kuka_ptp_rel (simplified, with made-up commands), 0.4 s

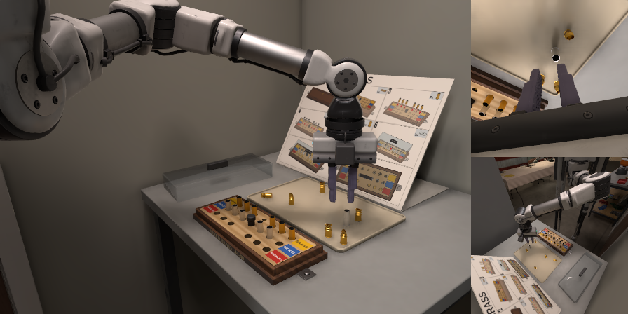R joints -23 103 108 101 80 70 -94, 704 -212 74, -1 0 -100, 34 -94 0, 22. Torso joints 665. Base. Camera 73 -390 374, 79 52 -32, 53 -84 -6

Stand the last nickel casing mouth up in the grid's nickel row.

PTP_REL {A1 1.32, A2 -1.52, A3 1.26, A4 -2.07, A5 0.97, A6 -0.75, A7 0.51}
